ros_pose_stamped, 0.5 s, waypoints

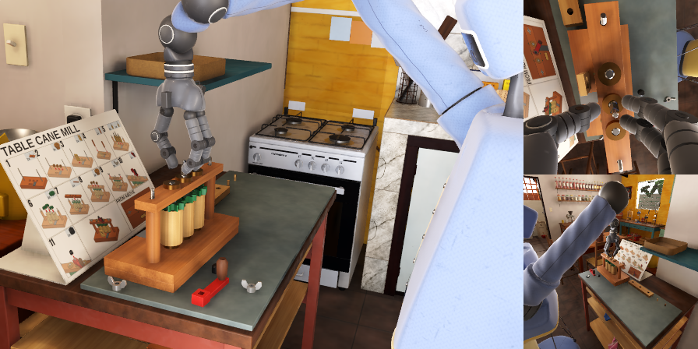R 661 160 227, -6 0 -100, -100 0 6, 28, tips 0 -26 176, 15 24 177, -15 24 177. Base. Camera -29 1018 573, 47 -82 -32, -85 -52 6
pose: {position: {x: 0.6609, y: 0.1603, z: 0.2267}, orientation: {x: 0.706, y: -0.707, z: -0.018, w: 0.022}}
gripper: {position: 0.0275}
thumb: {thumb_x: 0.0000, thumb_y: -0.0258, thumb_z: 0.1757}
index: {index_x: 0.0152, index_y: 0.0244, index_z: 0.1772}
middle: {middle_x: -0.0152, middle_y: 0.0240, middle_z: 0.1770}
base: {forward: 0.0000, left: 0.0000, turn_left: 0.000}

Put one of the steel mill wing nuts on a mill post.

pose: {position: {x: 0.6598, y: 0.1595, z: 0.2581}, orientation: {x: 0.707, y: -0.707, z: -0.018, w: 0.020}}
gripper: {position: 0.0401}
thumb: {thumb_x: 0.0000, thumb_y: -0.0323, thumb_z: 0.1764}
index: {index_x: 0.0152, index_y: 0.0303, index_z: 0.1786}
middle: {middle_x: -0.0152, middle_y: 0.0312, middle_z: 0.1780}
